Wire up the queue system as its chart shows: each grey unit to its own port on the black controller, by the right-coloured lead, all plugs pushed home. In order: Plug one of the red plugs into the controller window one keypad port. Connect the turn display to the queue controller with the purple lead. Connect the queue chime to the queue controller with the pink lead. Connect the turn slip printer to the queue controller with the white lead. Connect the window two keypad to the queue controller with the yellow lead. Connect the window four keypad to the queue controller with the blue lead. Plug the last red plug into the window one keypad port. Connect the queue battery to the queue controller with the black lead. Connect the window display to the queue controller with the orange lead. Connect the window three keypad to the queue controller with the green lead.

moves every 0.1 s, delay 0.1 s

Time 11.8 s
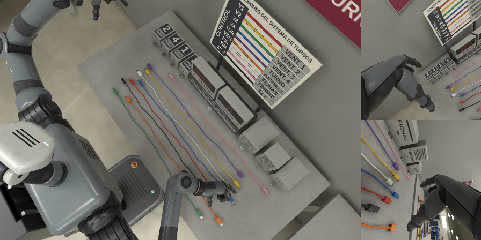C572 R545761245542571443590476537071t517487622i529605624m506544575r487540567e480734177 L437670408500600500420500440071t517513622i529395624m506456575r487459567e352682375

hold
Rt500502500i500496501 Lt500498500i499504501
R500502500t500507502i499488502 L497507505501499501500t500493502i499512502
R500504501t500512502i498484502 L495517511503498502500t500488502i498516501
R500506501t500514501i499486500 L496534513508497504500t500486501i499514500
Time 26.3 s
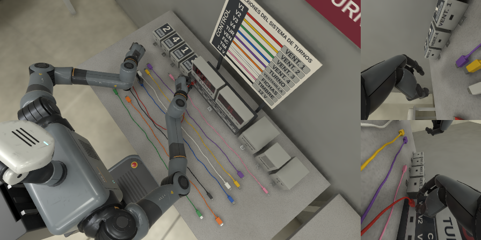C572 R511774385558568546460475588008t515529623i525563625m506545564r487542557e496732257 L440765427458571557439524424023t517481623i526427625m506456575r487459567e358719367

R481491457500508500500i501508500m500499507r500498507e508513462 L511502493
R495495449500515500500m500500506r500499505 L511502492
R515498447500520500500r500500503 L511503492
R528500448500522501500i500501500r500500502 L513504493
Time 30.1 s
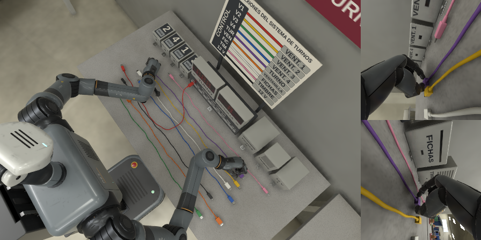C572 R571787273544570444588476540012t514527623i525567625m506544575r487540567e493743210 L457787420456571556441524423000t513465621i525439623m506456574r487460565e378733363

Rt504496501 Lt507517504i500495501
Rt503500501i500497500 Lt507504503i500503500
R500503500t503503501i500496500 L500505501t505498501i499506500
Ri500495500 L500503501i500506500
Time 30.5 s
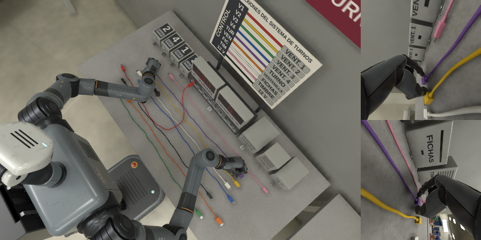C572 R572787273544571444589476540011t514527623i525566625m506544575r487540567e493743210 L457788420456571555441524423017t514477624i525432625m506456575r487459567e378733363

R501503500t503504500i500495500 Lt503496499i500506500
Rt502505500i499495500 Li500506499
Rt502505500i499495500 L500502501i500506500
R501502500t503505499i500495499m500500499 L500501501i500505500
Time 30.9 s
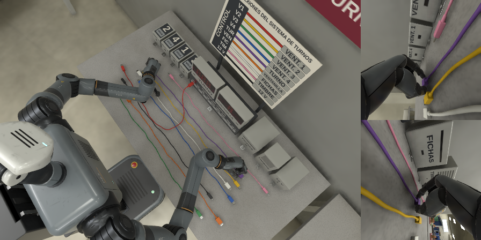C572 R571787273544571444589476540007t514529624i525562625m506544575r487540567e493743210 L457788420456571555441523423010t514474624i525439625m506456575r487459567e378733363

R501499500t504514496i499488495m500500497r500500498 L501498501i500505500
R501495500t505522492i498480490r500500497 L501494501t503493499i500505498m500500499
R501489500t504520493i499482492m500500497 L500489501t502485496i499512494m500500497r500500497
R500486500t503511497i499489496m500500497r500500497 L499485500i499511495
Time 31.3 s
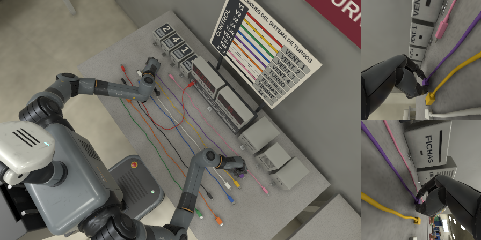C572 R572786274544571444589477540004t514532623i525560624m506544573r487540564e493743210 L457786420456571555441523423008t516474624i524442625m506456575r487459567e377733363

R499485500t504508498i499491497m500500497r500500497 L499485499t501489498i500509497m500500497r500500497
R500487499m500500497 L500487499m500500497r500500497
R501492499m500500497r500500497 L500493500t502491498m500500497r500500497
Rm500500497 Lm500500497r500500497
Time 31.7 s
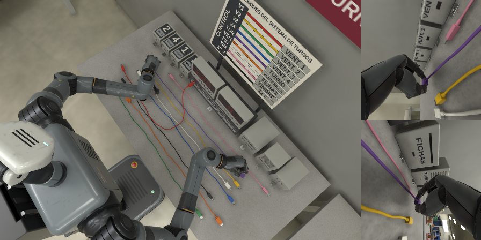C572 R572780273544571445589476540005t515530623i525560625m506544569r487540561e494742209 L457780420457571555441524423006t515472623i525442625m506456571r487459562e376732364

hold
Rm500500497r500501498 Lm500500497r500500497
hold
R498497502500499500500 L501496499500501500500
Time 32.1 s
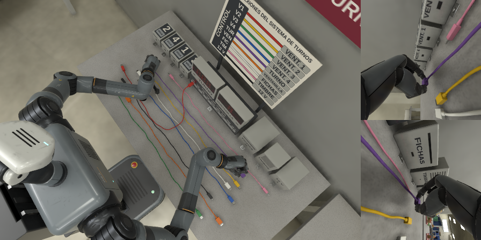C572 R572779273544571444589476540005t515530623i525560625m506544566r487541559e494742209 L457780420456571555441524423007t515472623i525442625m506456567r487459559e376732364

R496488506500497500500t502510498m500501498r500501498 L503487495500504499500m500500497r500499498
R491481511500494500500e504496496 L507478489499507499500
R484479520500489500500e504496495 L513473482499512499500
R478484529500484500500e502497496 L517473479499517499500m500499499r500498499
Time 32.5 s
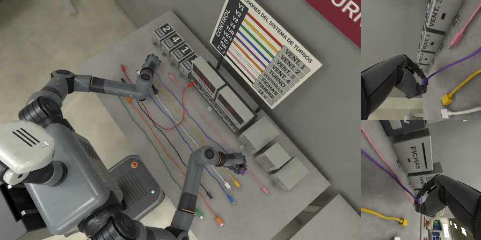C572 R569774277548571448586476546006t515530623i525560625m506545564r487542557e495741208 L459774417462572558435523428007t515472623i525442625m506456564r487458557e374730365

R475491535500479500500e501498494 L519478478498521500500t502490498i499510496m500499499
R473496539500475500500e502497493 L520483476497525500500t502487497i499513495r500499500
R472500540500474500500t502512496i499489496r500501500e503497494 L522485474497526500500t503485496i499515494
R471500541501474500500t503514495i499487495e504496497 L523484474498526500500t504482495i499517493
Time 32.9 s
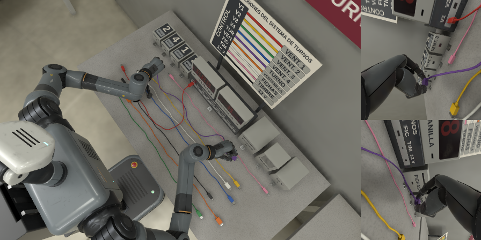C572 R558770294562570466566477571006t515531623i525560625m506545563r487542556e495740206 L469765407483574565415522453007t514472623i524442625m506455563r486457556e368724368

R471500542501473500500t503517495i499484494e506495500 L524484474498527500500t504480494i498519491
R472500542500473500500t504518494i499482492e508495502 L524484475497527499500t504478493i498521490
R472501542500473500500t504520493i498480491e509494504 L524484475497527499500t505478493
R472500542501474501500t505521493i498479491e510493507 L524484475497527500500
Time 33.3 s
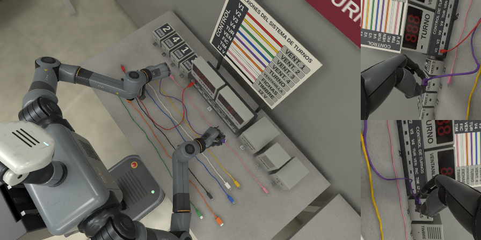C572 R546770313571570492533477591004t513532623i525560624m506545563r486543556e498739206 L480758396509576565403521489005t512471623i524443624m506455563r486457557e364716372

R473500542501474501500e512492510 L524485475497527500500t507479493
R474500542500473500500t507521493 L524485477497526500500
R475500541500473500500 L524486478497527500500
R479500540501474501500 L525487481498526499500
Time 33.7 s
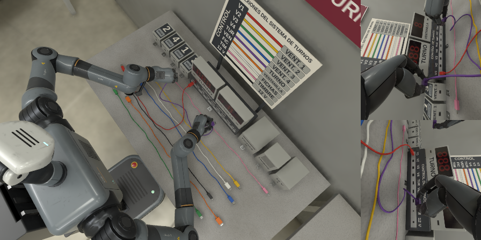C572 R533770332569570520495477597004t512532623i525560624m506545563r486543556e503735210 L492751384533578553406521527005t512470623i524443624m506455563r486457557e366707377

R486501538501477501500 L526490487500523497500
R496503533500482501500 L526494494502519496500
R508504524500488501500 L522500504504513494500t508479493
R514503515501494501500 L516503509504507494500
